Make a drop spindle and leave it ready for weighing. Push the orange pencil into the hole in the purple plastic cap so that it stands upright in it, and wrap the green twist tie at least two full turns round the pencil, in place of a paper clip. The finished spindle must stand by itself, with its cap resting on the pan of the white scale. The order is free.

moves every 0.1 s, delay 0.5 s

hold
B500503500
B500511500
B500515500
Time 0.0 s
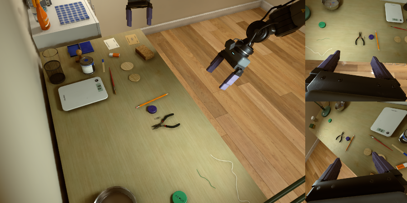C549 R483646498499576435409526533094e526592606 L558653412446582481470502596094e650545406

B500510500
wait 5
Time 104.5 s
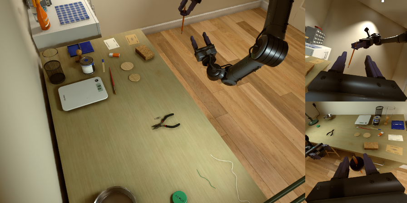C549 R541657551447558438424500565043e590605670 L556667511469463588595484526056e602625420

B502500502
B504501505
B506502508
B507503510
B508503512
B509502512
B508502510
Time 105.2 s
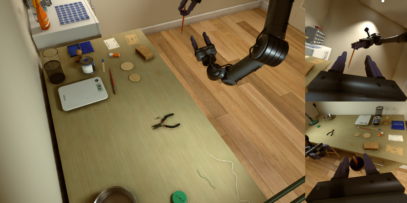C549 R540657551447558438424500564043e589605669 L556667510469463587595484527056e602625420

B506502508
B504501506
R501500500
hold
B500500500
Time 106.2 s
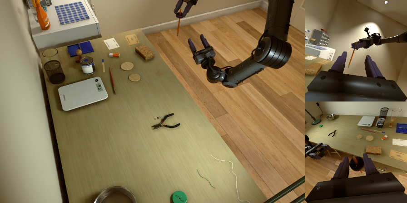C549 R534657544451558435420500560043e577605665 L552667505464463586593484532056e604625417

B502501504
B503501504
B503501504
B503501504
B504501505
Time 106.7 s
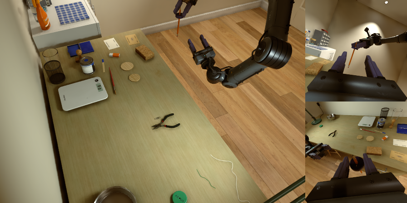C549 R533657543451558434420500560043e575605665 L552667504464463585593484533056e604625416

B504501505
B504501505
B504501506
B504501506
B505502506
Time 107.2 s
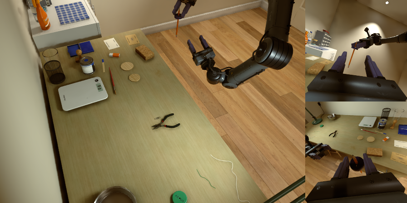C549 R531657540452558434419500558043e571605663 L551667501462463585592484534056e604625415

B505502507
B505501507
B505501506
B505501506
B505502507
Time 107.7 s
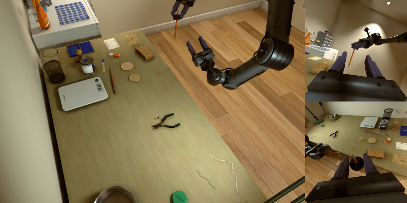C549 R530657538454558433418500557043e566605661 L549667499460463584592484536056e605625414

B505502507
B505501507
B505501507
B505502507
B505502507
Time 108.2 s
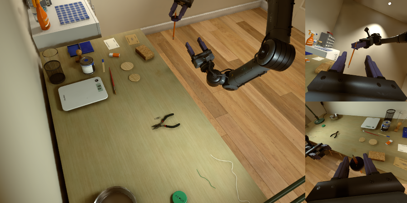C549 R527657535455558431416500554043e560605659 L548667496458463583591484539056e605625413

B505501507
B505501506
B505501506
B504501506
B504501506
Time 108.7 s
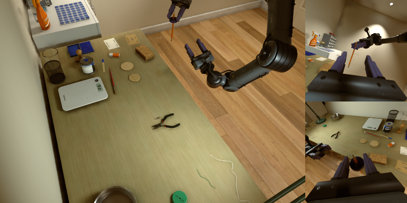C549 R524657531457557430415500552043e555605656 L546667493456463582590484541056e606625411

B504502505
B504502505
B504501505
B504501505
B503501504
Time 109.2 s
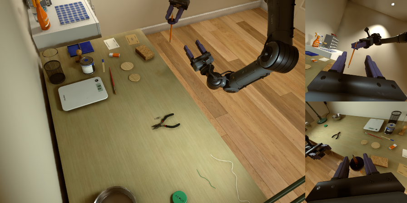C549 R522657528459558429413500550043e549605654 L545667491454463581589484543056e607625410

B502500504
B502500504
B502501503
B502501502
B502501502
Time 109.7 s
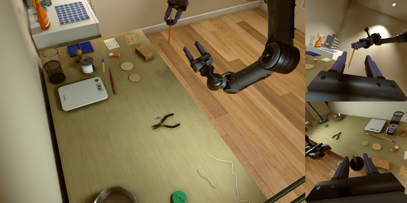C549 R520657525460558428412500548043e545605651 L544667488452463580588484545056e607625409

hold
B501500501
hold
hold
B501500502
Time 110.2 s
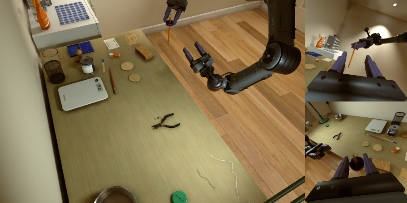C549 R520657523461558428412500547043e543605650 L544667487451463579587484546056e608625408

B504501505
B506502508
B507502510
B508502511
B509503511
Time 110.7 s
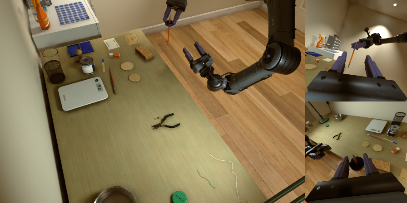C549 R520657523461558428412500547043e542605650 L544667487451463579587484546056e608625408

B508502510
B506502508
B503501505
hold
hold
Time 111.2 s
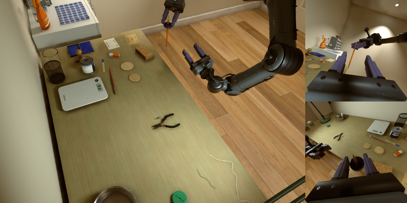C549 R516657518464558427410500544043e534605645 L542667482448463577585484550056e609625406

B500500500
B501500501
B502501502
B502501503
B502500503
